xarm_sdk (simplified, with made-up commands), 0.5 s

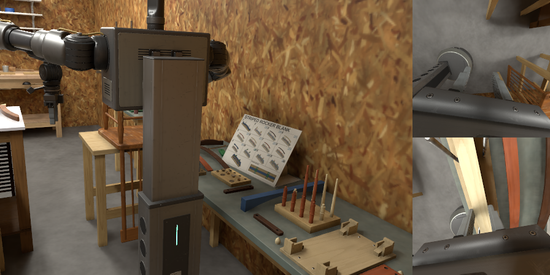R 506 -315 117, 7 0 -100, 0 -100 0, 31. L 452 310 290, 0 0 -100, 95 -32 0, 48. Base. Camera -1185 491 667, 83 -49 -27, -49 -87 5
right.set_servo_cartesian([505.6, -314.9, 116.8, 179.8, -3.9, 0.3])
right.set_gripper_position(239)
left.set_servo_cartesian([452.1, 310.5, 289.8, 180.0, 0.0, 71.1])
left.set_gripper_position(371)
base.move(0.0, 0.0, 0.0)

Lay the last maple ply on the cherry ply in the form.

right.set_servo_cartesian([509.3, -314.6, 99.5, 179.8, 0.5, -0.2])
right.set_gripper_position(0)
left.set_servo_cartesian([452.5, 310.7, 289.7, 180.0, 0.0, 71.1])
base.move(-0.1, 0.0, 0.0)
